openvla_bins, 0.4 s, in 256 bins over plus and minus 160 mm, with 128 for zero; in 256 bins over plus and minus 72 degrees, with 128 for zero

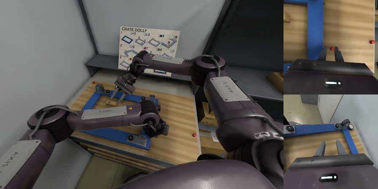R -151 26 612, -60 79 15, -80 -61 0, 36. L 91 187 592, 21 30 93, 94 18 -28, 25. Base. Camera 642, 0 -67 -74

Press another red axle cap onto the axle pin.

128 128 128 128 128 128 84 139 134 132 129 136 150 57 128 128 128
